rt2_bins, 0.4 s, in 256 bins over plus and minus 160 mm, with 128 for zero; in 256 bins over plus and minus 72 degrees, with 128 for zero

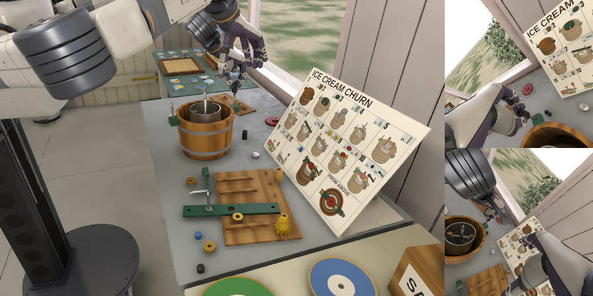R 600 -170 1112, 0 0 -100, 80 60 0, 96, tips 15 -12 123, 21 106 124, 4 106 125, -13 107 122, -28 104 102. L 642 43 990, 3 6 -100, -93 -38 -5, 10, tips 16 -35 124, 24 -60 125, 6 -59 125, -10 -43 56, -22 -42 51. Base. Camera 431 -895 1341, 15 83 -53, 98 -18 0

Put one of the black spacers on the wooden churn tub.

0 128 128 128 128 128 128 0 128 128 128 128 128 128 128 128 128 128 128 128 128 128 128 128 128 126 128 128 128 255 127 128 128 128 128 128 128 128 128 128 128 128 128 128 128 128 128 128
